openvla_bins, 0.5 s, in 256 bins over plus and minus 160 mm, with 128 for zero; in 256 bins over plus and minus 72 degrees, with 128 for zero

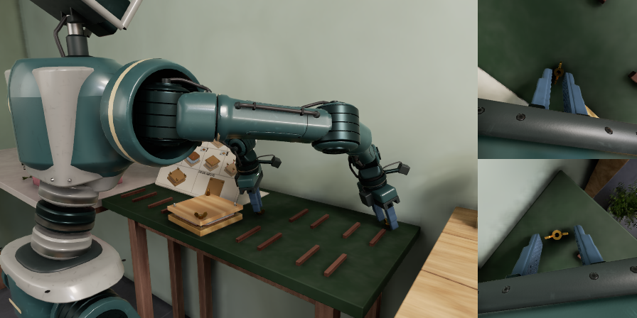R 414 172 965, 41 85 32, 25 24 -94, 47. L 57 144 1063, 23 90 37, -27 42 -87, 17. Base. Camera 434, -2 -97 -25

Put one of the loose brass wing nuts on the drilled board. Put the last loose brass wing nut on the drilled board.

130 132 130 128 128 128 109 129 132 130 128 128 128 40 128 128 128
